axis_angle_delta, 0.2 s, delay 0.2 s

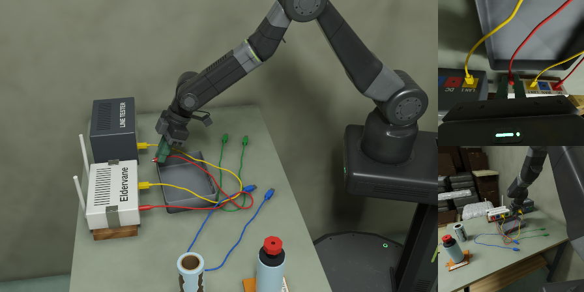R 699 175 84, 37 24 -90, -53 85 0, 12. Base. Camera 345 1195 939, 14 -78 -61, -98 -18 0

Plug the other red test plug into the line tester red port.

position: 4.0 -9.2 -0.2; rotation: -0.05 0.02 -1.00 8.4; gripper: 0.0
base: 0.0 0.0 0.0
